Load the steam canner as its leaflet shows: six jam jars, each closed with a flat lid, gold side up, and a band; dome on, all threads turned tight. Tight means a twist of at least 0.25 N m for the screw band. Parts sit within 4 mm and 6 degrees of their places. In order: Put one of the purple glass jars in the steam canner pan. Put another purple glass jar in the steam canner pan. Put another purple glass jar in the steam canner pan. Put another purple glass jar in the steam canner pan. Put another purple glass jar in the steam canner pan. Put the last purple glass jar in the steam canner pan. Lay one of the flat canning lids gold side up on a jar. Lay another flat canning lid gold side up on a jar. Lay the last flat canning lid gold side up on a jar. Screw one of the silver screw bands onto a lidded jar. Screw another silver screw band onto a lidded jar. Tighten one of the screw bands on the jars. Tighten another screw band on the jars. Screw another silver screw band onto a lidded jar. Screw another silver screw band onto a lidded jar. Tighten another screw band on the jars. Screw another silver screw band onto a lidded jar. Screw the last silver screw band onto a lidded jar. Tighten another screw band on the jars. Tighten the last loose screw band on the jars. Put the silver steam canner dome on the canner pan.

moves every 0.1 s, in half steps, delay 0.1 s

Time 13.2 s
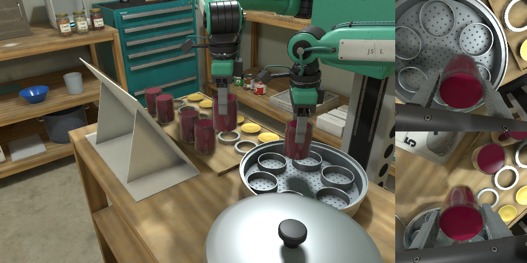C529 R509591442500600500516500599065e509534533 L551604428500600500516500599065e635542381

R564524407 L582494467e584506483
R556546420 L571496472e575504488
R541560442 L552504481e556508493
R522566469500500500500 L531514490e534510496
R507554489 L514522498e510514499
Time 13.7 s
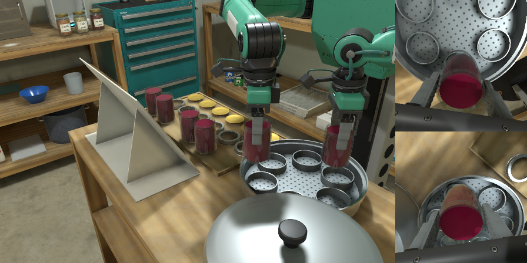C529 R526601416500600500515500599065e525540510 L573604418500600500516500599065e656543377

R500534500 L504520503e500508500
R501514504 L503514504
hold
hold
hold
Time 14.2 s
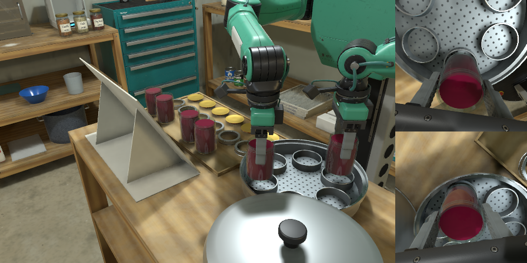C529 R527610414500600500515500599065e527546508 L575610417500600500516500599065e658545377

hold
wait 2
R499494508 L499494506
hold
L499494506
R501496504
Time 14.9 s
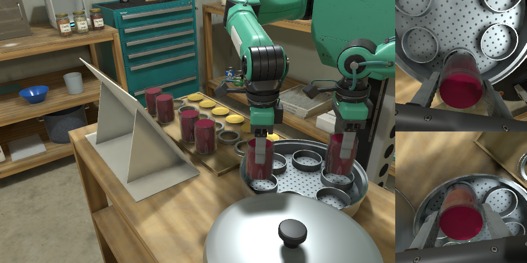C529 R527610415500600500516500599065e527546508 L574609418500600500516500599065e657545377

hold
hold
R506498501 L500498502
R512504498 L500504502
R512514498 L502512502
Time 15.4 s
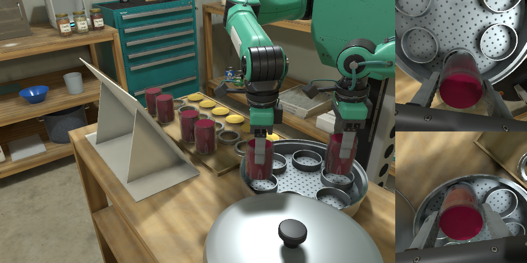C529 R527610415500600500516500599065e527546508 L574610418500600500516500599065e657545377

R506522501 L502520502
R503528504 L502526502
R501530504 L500528502
R501524504 L501522504
R502514502 L503514504
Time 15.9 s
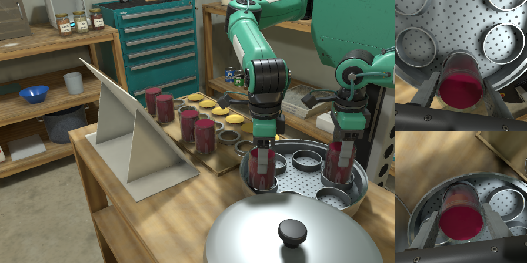C529 R528617414500600500516500599065e528550507 L574616418500600500516500599065e657548376

R503506504
hold
L500500502
hold
R500500502500500500514 L500500502502500500514
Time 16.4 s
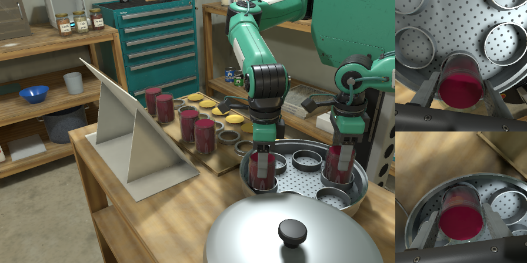C529 R529619414500600500516500599065e528551507 L574618418500600499516501599065e656549376

R501502504 L498502502
R499498506 L499500504
L499494506
hold
hold
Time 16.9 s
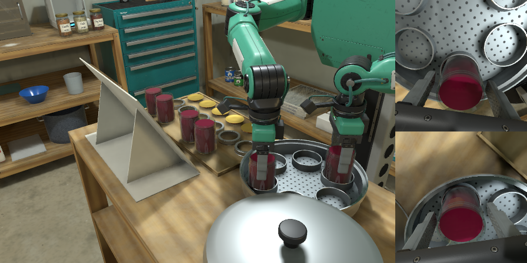C529 R528619414500600500516500599079e527551508 L574618418500600500516500599079e656549376

hold
R500494502 L500494502
R501486504 L500488502
R501468504 L500470502
R501448504 L500448502
R501440504 L501440504e504474499
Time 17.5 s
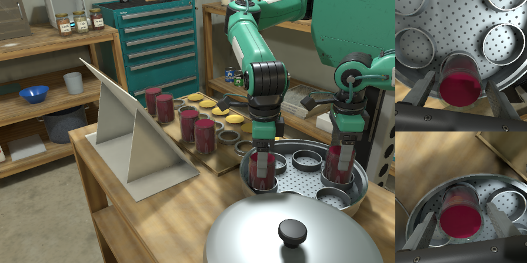C529 R528617415500600500516500599079e527550508 L574616418500600501516499599079e656548377

R499448506 L499448504e500476500
R488464520 L487466510e482482502
R475484540 L470484520
R458494564 L450494531
R443498586 L433498541498500500500
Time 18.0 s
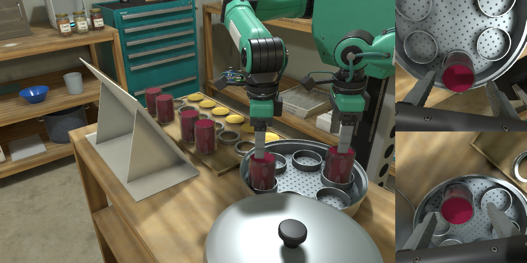C529 R526606418500600500516500599079e523543512 L571605420500600501516499599079e653543377

R435498601 L424498548
R432498608 L420498551
R432496608 L420498551e405494531
R432498608 L418498549
R432498608 L416496550
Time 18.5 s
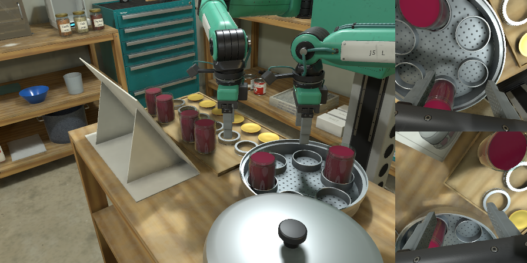C529 R511606440500600499516501599079e507541536 L554605430500600500516500599079e631542382

R432498608e467494597 L418498551
R432498608 L418500551
R434498608 L420498549
R434498608 L418498549e421502555
R432498608 L418498549e425498558
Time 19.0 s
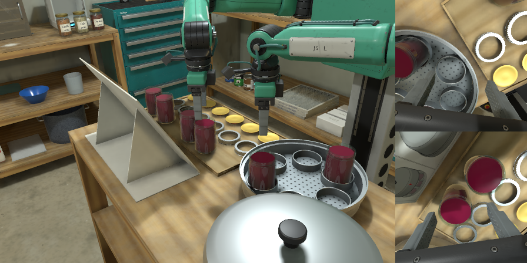C529 R491606470500600499515501599079e498540563 L530605444501600500516500599079e608543394

R432498608 L418498549
R433500606 L419498547
R433498604 L419496547
R435498603e506500576 L421496547
R440498595 L427500544498500502500
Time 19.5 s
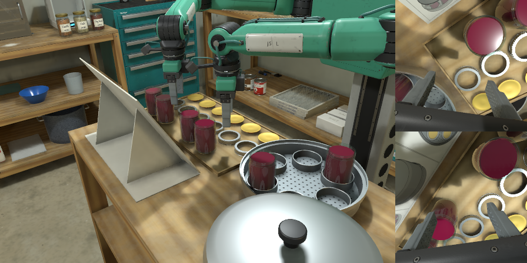C529 R473606497500600499516501599079e496541588 L509605457501600500516499599079e589543410

R452498577 L440502536
R467500553 L461504523
R484502528 L479506509
R495500511 L494504501
hold
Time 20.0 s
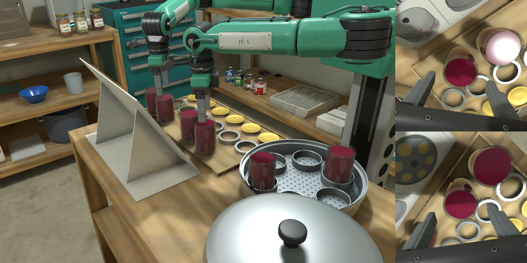C529 R462607515500600499516501599079e498541601 L495606465501600500516500599079e579546425

hold
hold
L502498500
hold
R505498495
R505498493
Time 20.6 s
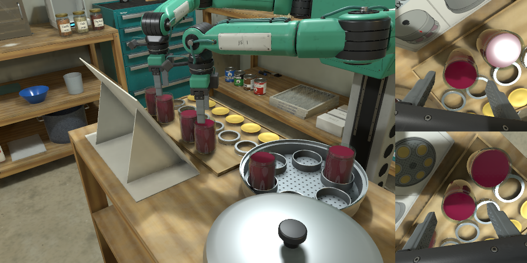C529 R461607516500600500516500599079e498542601 L494606465500600500516500599079e579546425

hold
hold
R502502500 L502502502
R502524500 L502526502e497512506
R502550498 L504550501e495526507
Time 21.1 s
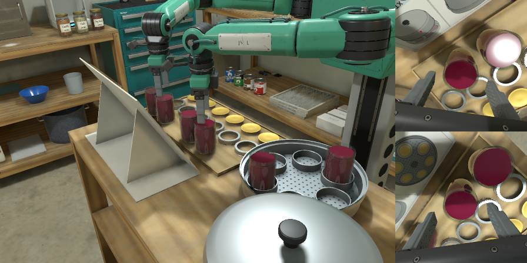C529 R462607515500600500516500599079e498542601 L494606465500600500516500599079e579546425

R502560500 L504558501e495532507
R502554500e497520490 L502552502e497532506
R504530499e497512492 L502530500e499520504
hold
L504498499
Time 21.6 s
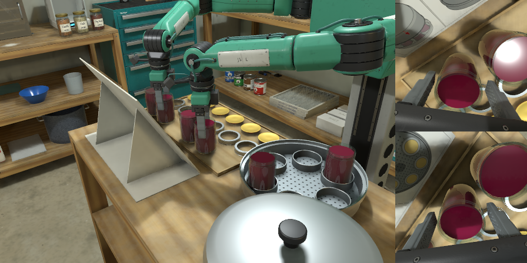C529 R461620515500600500516500599079e497546599 L494619466500600500516500599079e578552426

hold
R502498500
hold
L504498497
L505498495
hold
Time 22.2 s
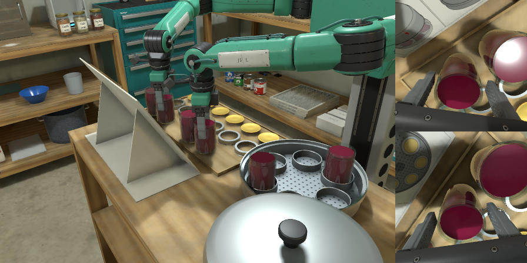C529 R461620515500600500516500599079e497546599 L494619466500600500516500599079e578552426

L504498497
hold
hold
R502498500500500500477 L502498500500500502477
hold
hold
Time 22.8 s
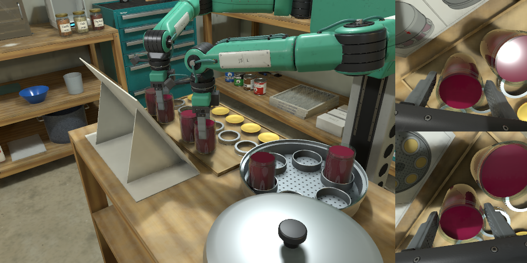C529 R461620515500600500516500599065e497546599 L494619465500600500516500599066e579552425

hold
R504494499 L504494499
R504488499 L504488499
R504474499 L504474499
R504446499 L504448499
R506422497 L506424499
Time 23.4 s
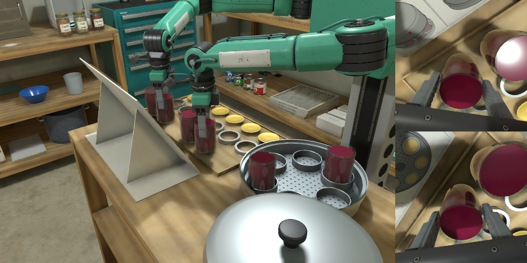C529 R461619515501600500516500599065e498546600 L494618465500600500516500599065e579551425

R511410490 L511412494
R523414479 L520414483e514454484
R543414456 L539416460e529454462
R564422435 L559426442e547460441
R585442414 L577446425e563474425
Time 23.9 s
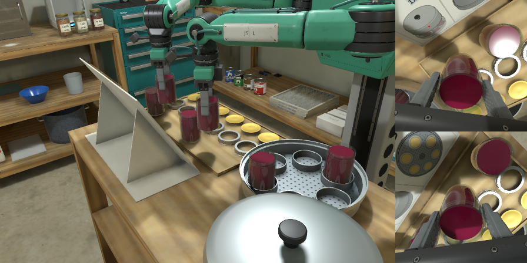C529 R464601512500600500516500599065e498538598 L497600463499600500516500599065e583540419

R596464404 L586468418e574488420
R598482402e497482414 L590486415502498498500e579498423
R598492402500500500500e500486407 L590494415e583500426
R598496402e503492403 L592496415e588502432
R600496402e509494398 L592496415e591504438
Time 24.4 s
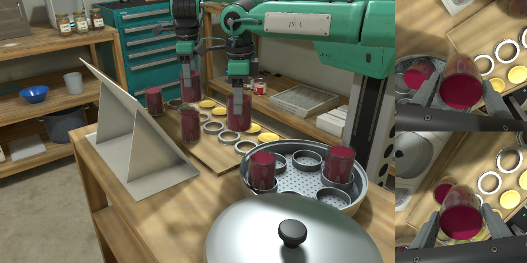C529 R489591487500600500516500599065e497532580 L519591441499600500515500599065e603536399

R598496402e514496395 L590496415e593508443
R598494402e520496392 L590496415e594508449
R598496402e526498392 L590498417e595508457
R598498402e534500389 L590500417e596510463
R596508404e540506390 L588506418e597514469
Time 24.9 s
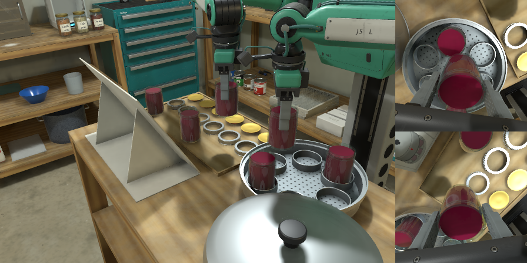C529 R514591461500600501516499599065e501530553 L541591418499600500515500599065e629537384

R593522409 L584520420e595518473
R584544420 L577542429e582524481
R568560434 L563558443
R545568458 L542564464
R521560479 L522556483
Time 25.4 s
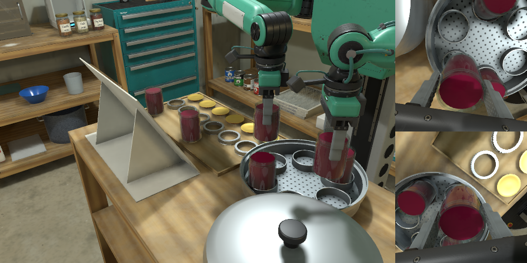C529 R537600438500600501516499599065e512535528 L562600398499600500515500599065e653542377

R506542497 L508538497
R501520504 L503518504
R501504504
L503496504
hold
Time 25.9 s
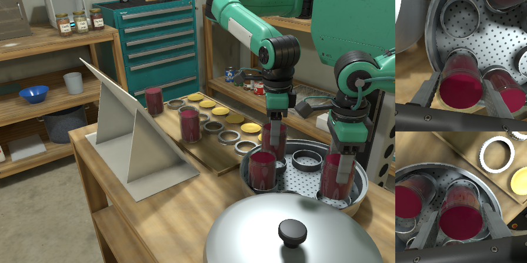C529 R539611435500600500516500599065e514540524 L564609396500600500515500599065e656547377

hold
hold
R501494504
R499494506 L501494504
R499494508 L499494506
hold
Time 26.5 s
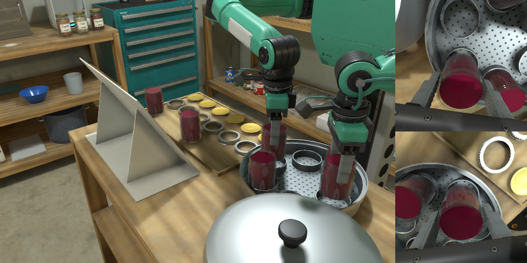C529 R539611435500600500516500599065e514540524 L564609396500600500515500599065e656547377

L501494506500502500500
hold
L501494504500500500500
R501500504 L500500502
R503516504 L501516504
